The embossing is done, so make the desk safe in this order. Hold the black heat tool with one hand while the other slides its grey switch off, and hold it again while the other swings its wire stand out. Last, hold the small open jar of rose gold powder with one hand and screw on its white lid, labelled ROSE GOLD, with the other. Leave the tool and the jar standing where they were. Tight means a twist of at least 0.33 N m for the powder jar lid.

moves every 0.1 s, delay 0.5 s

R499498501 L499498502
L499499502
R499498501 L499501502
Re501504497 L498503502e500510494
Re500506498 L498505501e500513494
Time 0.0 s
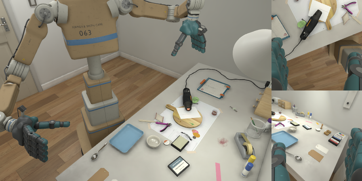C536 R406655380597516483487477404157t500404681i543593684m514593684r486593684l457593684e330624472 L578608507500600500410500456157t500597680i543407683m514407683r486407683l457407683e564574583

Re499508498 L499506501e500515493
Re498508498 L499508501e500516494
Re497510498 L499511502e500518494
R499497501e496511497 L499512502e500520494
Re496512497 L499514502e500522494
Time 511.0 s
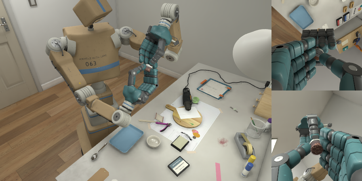C536 R511609443546436561576565510020t500473679i543519684m514519684r486519684l457519684e421660462 L516599450463576446540461417007t500520677i543487683m514486683r486487683l457487683e558619523

Rt500494502m500509500r500509500 Lt500488495i500506497m500506497r500506497l500506497
Rt500493502m500508500r500508500 Lt500490497i500505498m500505498r500505498l500505498
Rt500496501m500503500r500503500
Rt500498500
hold
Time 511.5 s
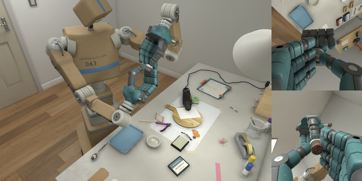C536 R511609443546436561576565510022t500473679i543521684m514521684r486521684l457521684e421660462 L516599450463576446540461417007t500520677i543487683m514487683r486487683l457487683e558619523

hold
hold
hold
R496500500t500497500i500503500m500503500r500503500l500503500
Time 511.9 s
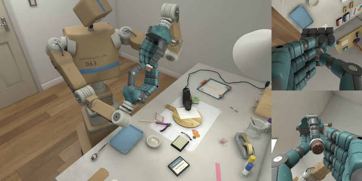C536 R511609443546436561576565510036t500468681i543530684m514530684r486530684l457529684e421660462 L517599450464576446540461417007t500520677i543487682m514487682r486487682l457487682e558619523

R494503497t500491500i500509500m500509500r500509500l500509500
R491507492t500488500i500511500m500511500r500511500l500511500
R489511489
R487514487t500494500 L499499501500499500500
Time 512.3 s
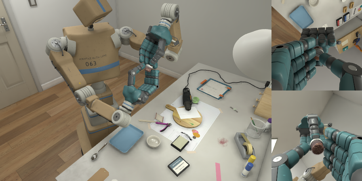C536 R511609443546436561576565510036t500467680i543529684m514529684r486529684l457529684e421660462 L516599450464576446540461417007t500520677i543487682m514487682r486487682l457487682e558619523

R486514486 L501500501501498501500
R487512488 L506503501501493503500
R490509491 L511507500501487506500
R494504496 L518513501501479509500
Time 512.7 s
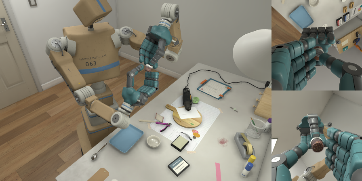C536 R509611441546436561576565510049t500462681i543537684m514537684r486537684l457537684e420660461 L516599450464576446540461417007t500520677i543487682m514487682r486487682l457487682e558619523

R496500500 L524517501501473511500t500488495i500506498m500506498r500506498l500506498
L528520501501469513500t500485493i500507497m500507497r500507497l500507497
L529521501501468514500t500482492i500508497m500508497r500508497l500508497
L529522502501468514500
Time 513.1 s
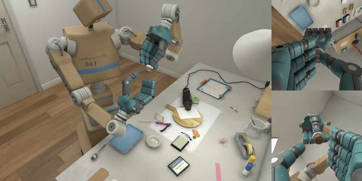C536 R504618435546436561576565510059t500457680i543541684m514541684r486541684l457541684e417659457 L518600450465576445545463419007t500520677i543487682m514487682r486487682l457487682e558620525

L529522503501468514500
L531522503501468514500
L532522503500468514500
R498498501 L532523504500468514500
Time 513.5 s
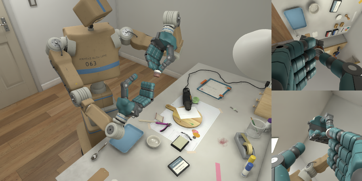C536 R503620433546436561576565510059t500456680i543541684m514541684r486541684l457541684e417658456 L529608450475572435577474442007t500520677i543487682m514487682r486487682l457487682e564624541

L532523506500467514500
L532523507500467514500
L533523507500467514500
L533523507499468514500
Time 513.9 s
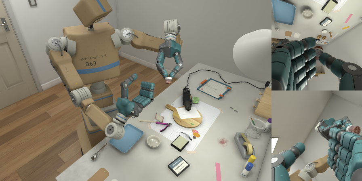C536 R503620433546436561576565510059t500456680i543541684m514541684r486541684l457541684e417658455 L543618450493570429599495485007t500520677i543487682m514487683r486487682l457487682e566627555

L534523508499467515500
L534524509499467515500
L533523509499467514500
L533524509499467514500
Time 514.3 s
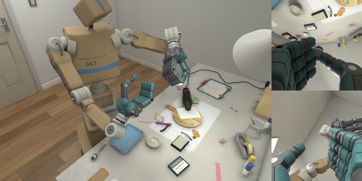C536 R503620433546436561576565510059t500456680i543541684m514541684r486541684l457541684e417657455 L558629452513570430593516534007t500520677i543487682m514487683r486487682l457487682e565632563

L533524509499467514500
L533523509499467514500
L533523509499467514500
L533523509499467514500
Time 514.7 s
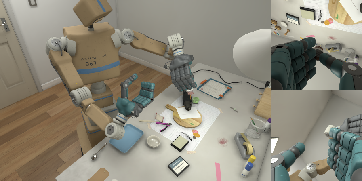C536 R503620433546436561576565510059t500456680i543541684m514541684r486541684l457541684e417658455 L574641455528574440560535572007t500520677i543487682m514487683r486487682l457487682e563639562

L532524509499467513500
L532524509499467513500
L531523509499467513500
L531523508498467513500
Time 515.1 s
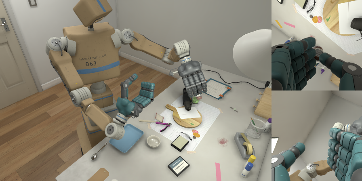C536 R503620433546436561576565510059t500456680i543541684m514541684r486541684l457541684e417658455 L589652459537581455510544589007t500520677i543487682m514487683r486487682l457487682e560645557

L531523509498466513500
L531523510498466513500
L531522510497467512500
L528523512497467512500
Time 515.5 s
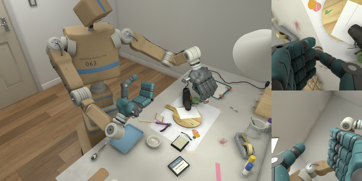C536 R503620433546436561576565510059t500456680i543541684m514541684r486541684l457541684e417658455 L604664463537589473457542580007t500520677i543487682m514487683r486487682l457487682e558646550

L523522513497470510500
L516522511498477507500
L509521508498484505500
L502519504498491502500
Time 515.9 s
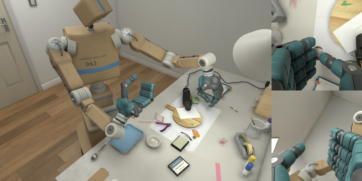C536 R503620433546436561576565510059t500456680i543541684m514541684r486541684l457541684e417658455 L619676467527596488416529546007t500520677i543487682m514487683r486487682l457487682e558642541

R497498502 L498517502499497500500
L496513501t500484493i500507497r500507497l500507497
L496508501t500489496i500505498m500505498r500505498l500505498
L497504502t500490496
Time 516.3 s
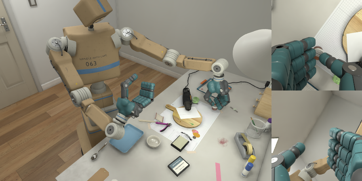C536 R503620433546436561576565510059t500456680i543541684m514541684r486541684l457541684e416658455 L629688472514599495401514505007t500520677i543487682m514487683r486487682l457487682e558633532

L497502502
Lt500489496
L496501502t500486494i500507497m500507497r500506497l500506497
Lt500484493i500508497m500508497r500508497l500508497
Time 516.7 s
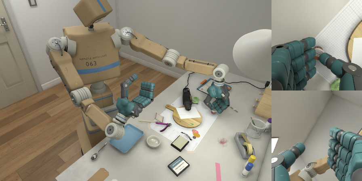C536 R503620433546436561576565510059t500456680i543541684m514541684r486541684l457541684e416658455 L630696473511599495401511497007t500520677i543487682m514487683r486487682l457487682e557633529

Lt500483492
hold
hold
hold
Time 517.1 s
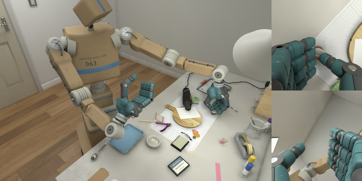C536 R503620433546436561576565510059t500456680i543541684m514541684r486541684l457541684e417658455 L631698473511599495401511497007t500520677i543487682m514487683r486487682l457487682e557633529

L497499502
L497498502
L497498501
hold
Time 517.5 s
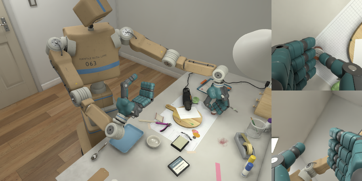C536 R503620433546436561576565510059t500456680i543541684m514541684r486541684l457541684e417658455 L631698473512599494401511497007t500519677i543486683m514486683r486486683l457486683e557633529

hold
hold
L496497502t500485494i500507497m500507497r500507497l500507497
Lt500494499i500500499m500500499r500500499l500500499
